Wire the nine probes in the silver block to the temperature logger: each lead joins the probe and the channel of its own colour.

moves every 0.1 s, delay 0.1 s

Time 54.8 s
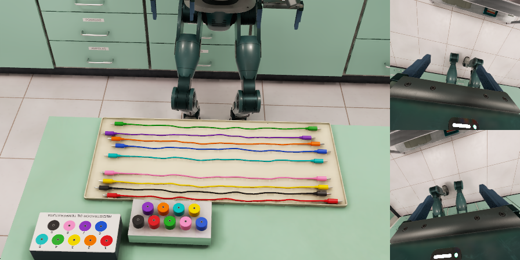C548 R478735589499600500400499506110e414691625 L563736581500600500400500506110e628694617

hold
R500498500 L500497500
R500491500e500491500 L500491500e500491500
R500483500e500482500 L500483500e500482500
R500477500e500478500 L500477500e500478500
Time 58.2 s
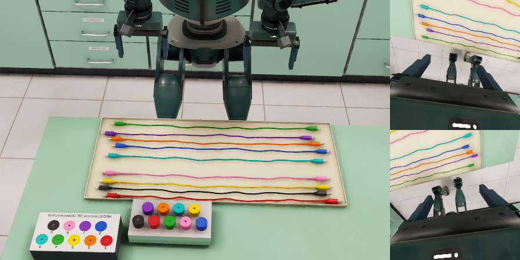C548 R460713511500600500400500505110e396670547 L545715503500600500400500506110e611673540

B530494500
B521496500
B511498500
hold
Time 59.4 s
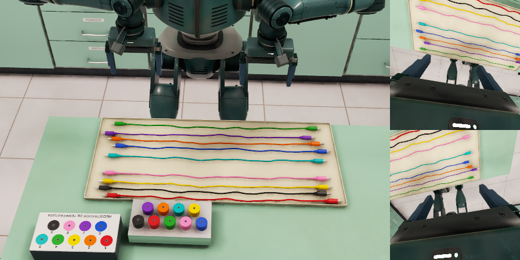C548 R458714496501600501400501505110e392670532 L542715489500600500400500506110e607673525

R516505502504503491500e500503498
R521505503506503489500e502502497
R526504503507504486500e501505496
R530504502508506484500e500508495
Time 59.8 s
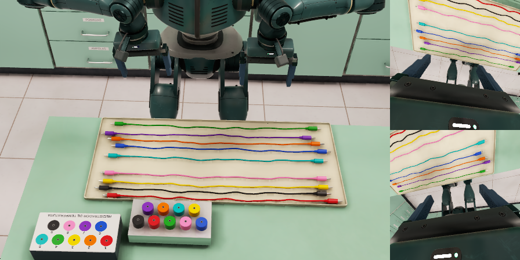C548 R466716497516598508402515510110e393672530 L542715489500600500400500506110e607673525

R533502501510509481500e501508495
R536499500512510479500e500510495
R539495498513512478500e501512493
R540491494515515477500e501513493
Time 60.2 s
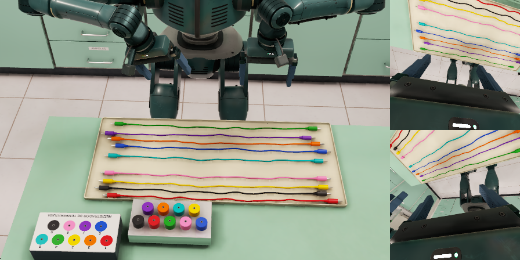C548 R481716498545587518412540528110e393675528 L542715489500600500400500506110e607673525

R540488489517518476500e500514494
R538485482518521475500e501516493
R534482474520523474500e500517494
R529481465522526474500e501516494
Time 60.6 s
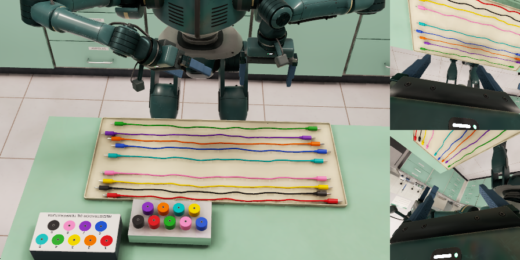C548 R498710492578559519443555561110e394681525 L542715489500600500400500506110e607673525

R523484455524529476500e501518494
R514489446526532477500e501520494
R504497438528534477500e502520494
R493508432530536479500e502520495
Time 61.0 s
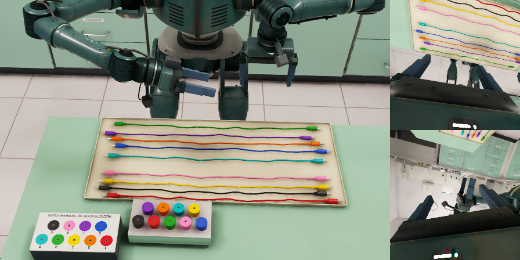C548 R506704471597523494497536593110e395689522 L542715489500600500400500506110e607672525

R482521428532537482500e503521495
R472536430533539484500e502524496
R462551435534540486500
R454565444535540489500e502521498
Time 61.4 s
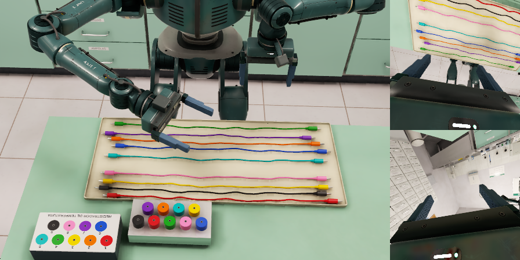C548 R497716441584513448554484583110e396698519 L542715489500600500400500506110e607672525

R453570457534539492500e506520496
R467552470529535494500e511514493
R490520479522529494500e520501487
R509508484523528491500e533495480
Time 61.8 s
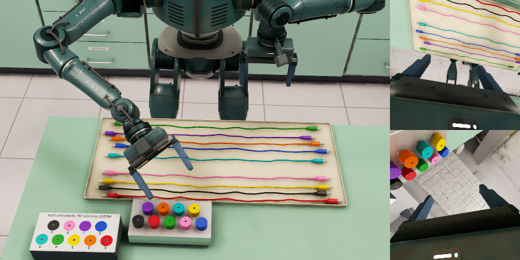C548 R481740423550535421581448528110e399706518 L542715489500600500400500506110e607672525

R517512489529530486500
R516525499533532485500
R503536507532533493500e542496484
R480542510527531506500e536491488
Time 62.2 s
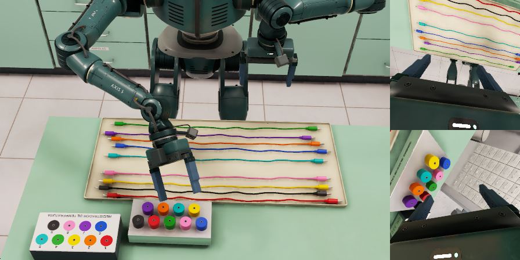C548 R487748420522563426568435466110e415705509 L542715489500600500400500505110e607672525

R460538511522529515500e530491492
R452529513518528519500e527492494 Le500498501
R453518517515526519500e527492495
R457508519513524518500e523494497
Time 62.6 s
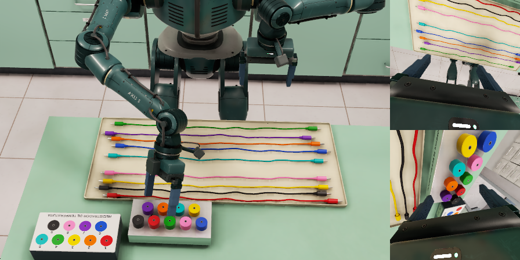C548 R470763426477583449552466422110e429701505 L542715489500600500400500506110e607672525

R462498520511523517500e523493498
R468492520509522516500e523494499
R475487519507519514500e520495499
R480485518506517512500e517496500
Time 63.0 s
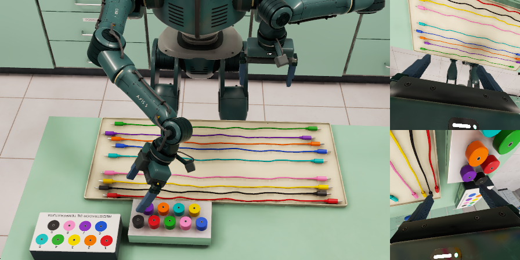C548 R455761434444579475527489404110e439698504 L542715489500600500400500506110e607672525

R484484517505516510500e515496501
R489485515504513509500e515497500
R492486513503511508500e511497502
R494488511502509506500e508498501
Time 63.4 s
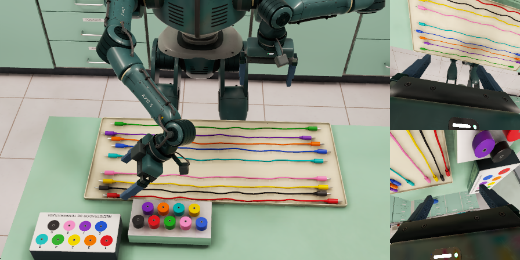C548 R448754441430571494506498400110e446696504 L542715489500600500400500506110e607672525

R496491508501507504500e506499500
R498494505501504503500e504499501
R499497502
hold
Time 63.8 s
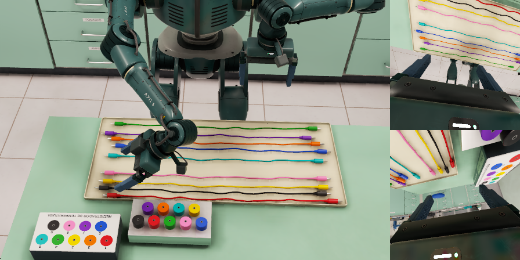C548 R447751445426567502497500400110e449696505 L542715489500600500400500506110e607672525

hold
R500500500
hold
L498501499500499501500
L495502498500497503500
L492503497501495506500
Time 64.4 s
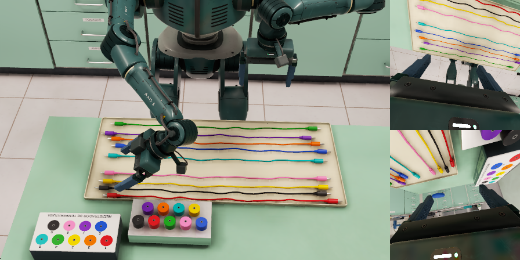C548 R447751445426567502497500400110e449696505 L542715489499600500400499504110e607672525

L489503495501493508500
L486504494501491509500
L483504493502489511500
L481504491503487513500e501504499
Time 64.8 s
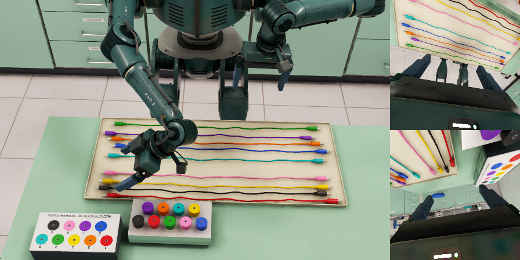C548 R447751445426567502497500400110e449696505 L536717486486599501401486492110e607674525

L479504489503485514500e501503499
L477502486504483516500e501505498
L477501484505481518500e502508498
L477499481506478519500e502509498
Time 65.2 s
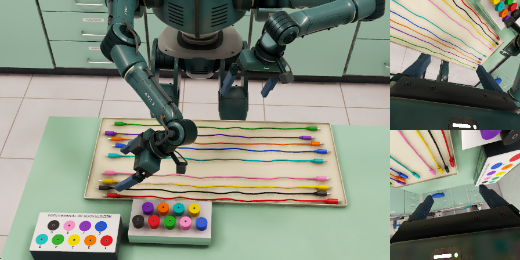C548 R447751445426567502497500400110e449695505 L527718481464593500412466468110e608676524

L476497477507476520500e502509498
L477495473509475522500e502510498
L480493469510473523500e502510498
L484492464511471525500e503511499
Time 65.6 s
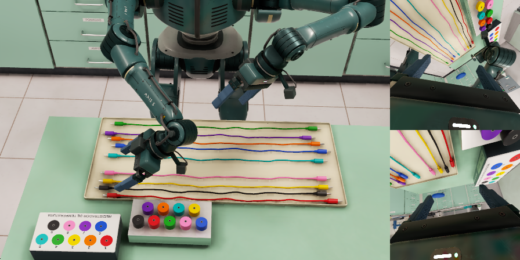C548 R447751445426567502497500400110e449696505 L516716470438578493444449435110e608680522

L489490460513470526500e503511499
L496490455514468527500e503512499
L503489451514467529500e503512499
L510490448515467530500
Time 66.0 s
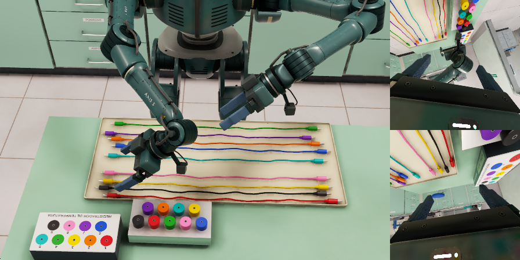C548 R447751445426567502497500400110e449696505 L513712452419552472502454411110e609685522

L518493447516467531500
L523498450515467532500
L525504455514469532500
L523511463513472531500
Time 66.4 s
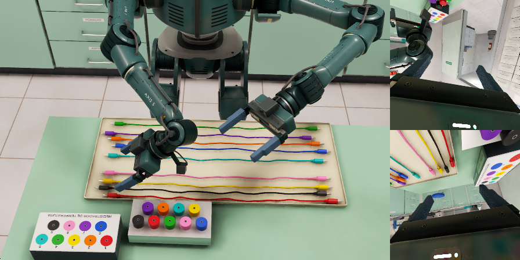C548 R447751445426567502497500400110e449696505 L521709429423524441559490420110e610691521

L519518473513474530500
L514524482512476529500e496517495
L512528488510477528500e494520493
L513529490509477526500e492520493
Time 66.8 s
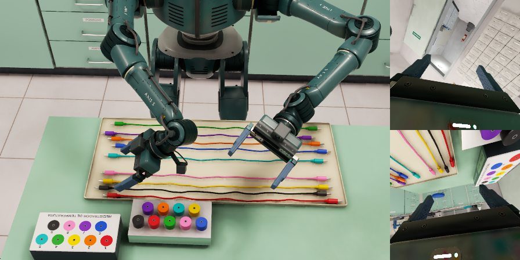C548 R447751445426567502497500400110e449696505 L528718418444507418578536450110e609699519

L516527489507476523500e490517492
L517522488505475519500e483513487
L519521487504473513500
L520519489505471508500
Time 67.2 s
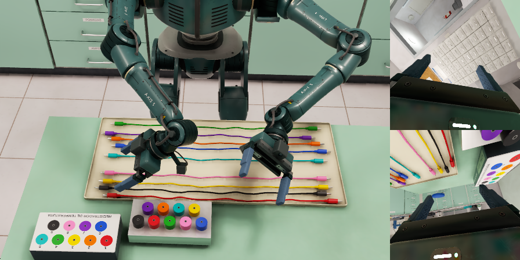C548 R447751445426567502497500400110e449696505 L535729413476502403574566483110e604707515

L519521493506471504500
L518522500508471501500e470504483
L516524508510472499500e471502485
L514524515511473497500e471504487
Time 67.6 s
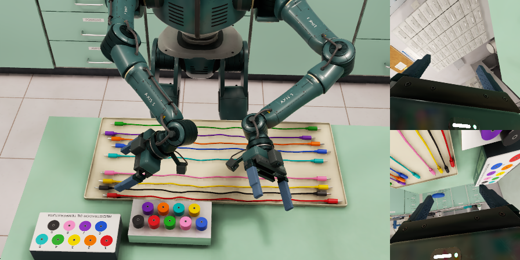C548 R447751445426567502497500400110e449696505 L543739412519513403569569522110e593710508

L513525521513473495500e471506489
L513523527514474494500e472503490
L517520531517474493500e477501493
L523515530520475493500e481496494
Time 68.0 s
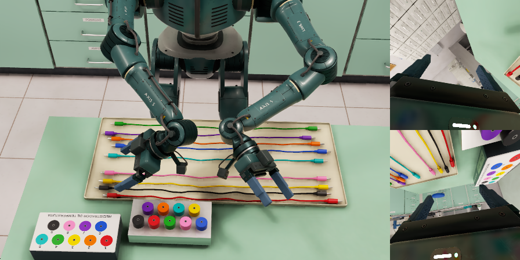C548 R447751445426567502497500400110e449696505 L549750422556528422557556560110e581712503

L529510526520478495500e491493497
L533504519519481498500e499490499
L535500514517483501500e502487499
L533498512516485503500e505487500
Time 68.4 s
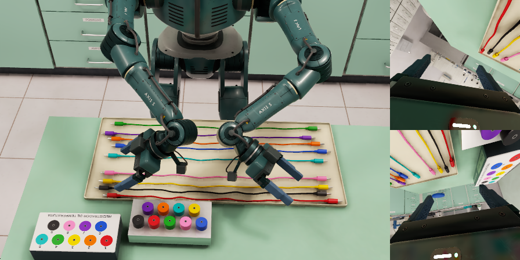C548 R447751445426567502497500400110e449696505 L562754432578543454535531588110e576709502

L530497511514487505500e507486501
Re500500500 L526497510512489506500e509488502
L522496509510491506500e508489501
L518497509509492506500e508493502
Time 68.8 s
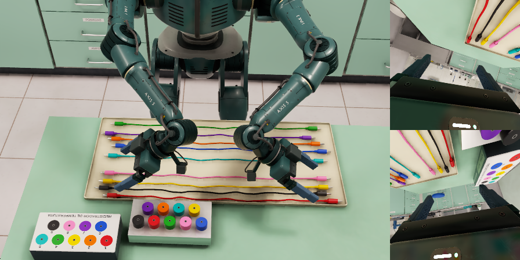C548 R447751445426567502497500400110e449695505 L575753437580556479517513598110e579703502

Re500499500 L515496508507493505500e506492502
L512497507506494505500e505493502
L509497505505496505500e504494501
L506498504504497504500e503496501
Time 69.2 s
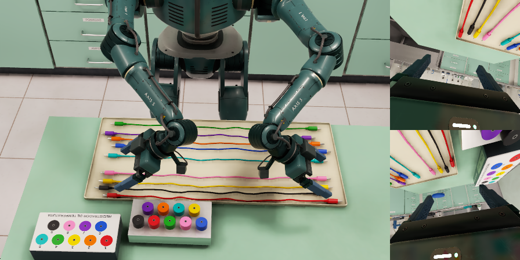C548 R447751445426567502497500400110e449695505 L581751440577564493506503600110e582700503

L504498503503497503500e501496501
hold
L501500501
hold
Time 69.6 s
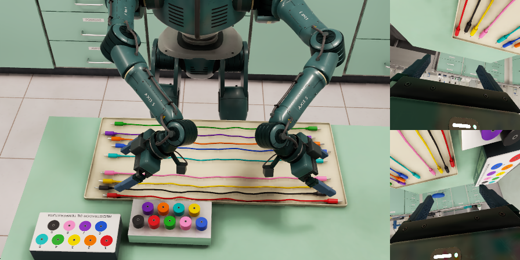C548 R447751445426567502497500400110e449696505 L582751441574567498503500600110e583698503

L500500500
hold
R500500500500501500460 L500500500500500500460
R500503500500501500460 L500503500500500500460
R500508500500500500460 L500508500500500500460
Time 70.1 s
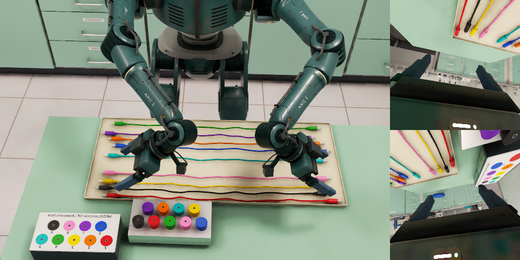C548 R447751445426567503496500400102e449696505 L582751441574567498503500600105e583698503

R500513500500500500460 L500513500500500500460
R500517500500500500460 L500517500500500500460
R500519500500500500460 L500519500500500500460
R500520500500500500460 L500520500500500500460
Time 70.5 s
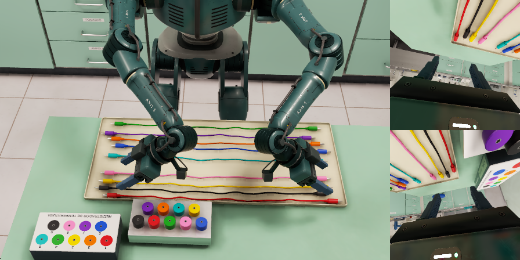C548 R447757445426567503497500400066e450699505 L582757441574567498503500600069e582701503

R500520500500500500461 L500519500500500500460
R500519500 L500519500500500500468
R500516501 L500517500
R500513501 L500513500
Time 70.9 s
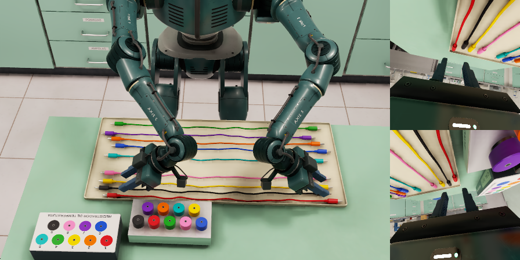C548 R447765445426567503497500400030e451705505 L582765441574567498503500600033e581706503

R500508500 L500507500
hold
hold
R495503499500500500494 L504504498500501500493
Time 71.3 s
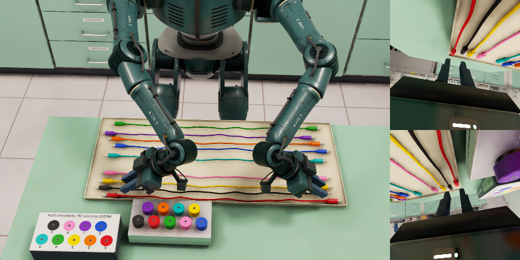C548 R447768445426567503497500400023e452708505 L582768441574567498503500600023e580708503

R489507498 L510509497
R483512498e492502500 L514513496
R481515498 L515515495
R486514499 L512514496
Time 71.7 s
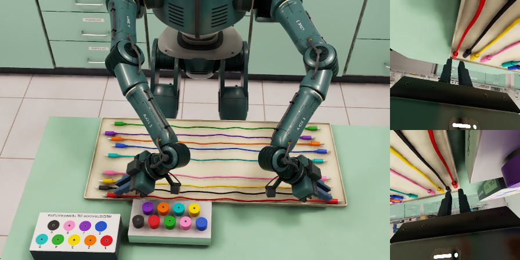C548 R441772444426567503497500400017e450709505 L587772440574567497503500600016e581710503

R493513500 L506513498
R497511500 L502510500500501500500
R499509499499499500500 L501510501
R500509500500499500500
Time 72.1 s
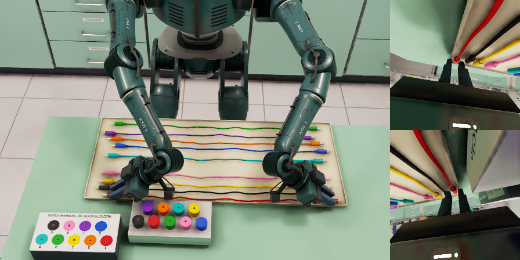C548 R438776444425567502497499400017e449712505 L589776439575566497504501600016e580713503

R501509500501500499483 L499511500502500501484
hold
hold
hold
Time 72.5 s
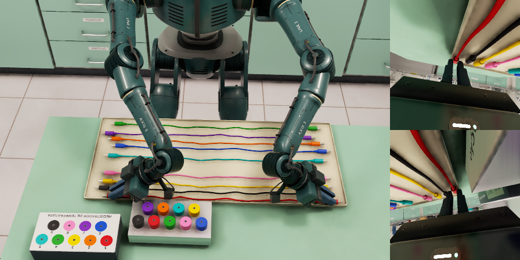C548 R438776444425566501497498400011e449712505 L590776439575566497504501600011e579713503

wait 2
R501504500 L500505501
R501500500 L500500500
R501499501 L500499501
R501498502 L501499502500500501500
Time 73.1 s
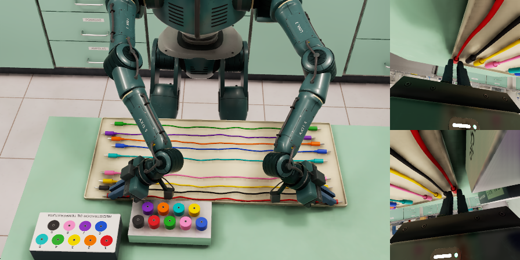C548 R438776444425567502497499400011e448712505 L590776439575566497504500600011e580713503

R502498504 L503499504
R503499505 L504499505
R502500504 L503500504
R501500502
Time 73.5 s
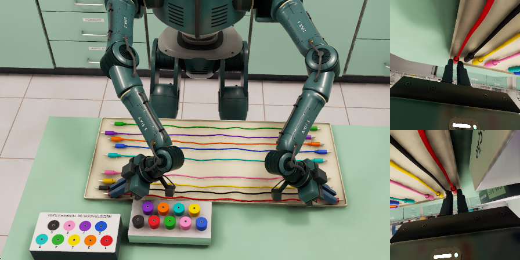C548 R439776445426567502497500400011e446710505 L591775440574567497504500600011e583712504

hold
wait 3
R500501501
hold
R500500500
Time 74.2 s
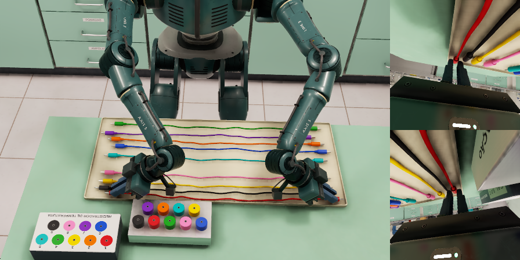C548 R439776446426567502497500400011e446710505 L591775441574567497504500600011e583712504

hold
hold
R500500500500500500510 L501500500500500500510
R500500500500500500503 L501500500500500500503
R500501500
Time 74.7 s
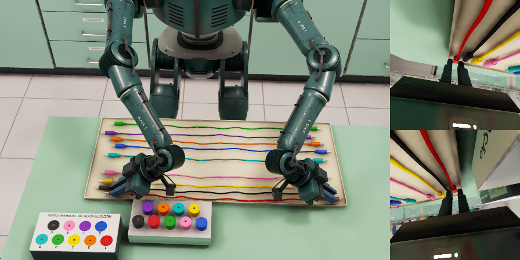C548 R439776446426567502497500400019e446710505 L591775441574567497504500600019e583712504

R501502500 L501502500
R502504500 L502504500
R501506500 L502507500
R500508500 L501508500
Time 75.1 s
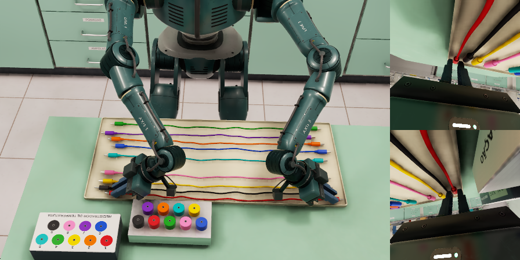C548 R440777446426567502497500400014e446710505 L591776441574567497504500600013e583712504

L501509500
L501503500
hold
hold
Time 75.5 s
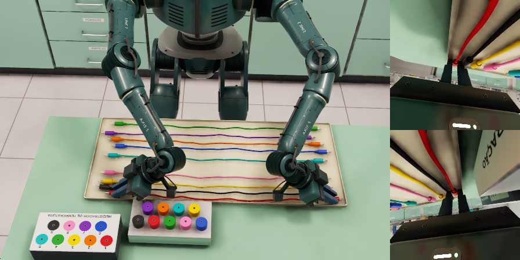C548 R439777446426567502497500400014e447712505 L592778441574567497504500600014e583713504

R501504500500500500486 L500502500500500500486
hold
hold
R500504499500499499500
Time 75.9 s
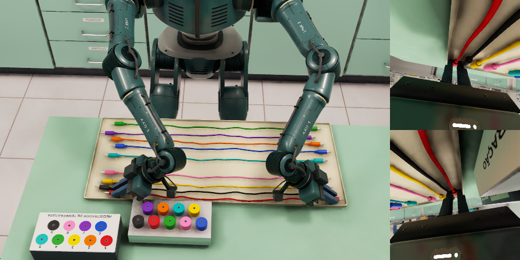C548 R439777446425566502497500400012e448712505 L592778441575567497504501600012e583713504

hold
hold
hold
R503492499499500497500 L497491500500500503500e504488500
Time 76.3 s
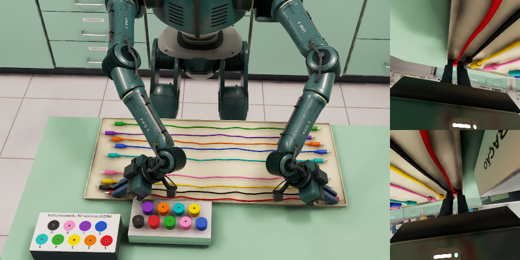C548 R440777446425566502497500400012e447712505 L592778441574567497504501600012e583713504

R506479499497500493500 L493478499499500507500e511481502
R506465498495501489500 L487465499497499511500e516477504
R506460496494502486500 L481461499496498514500
R503464494494503484500e471466505 L478464497495497516500
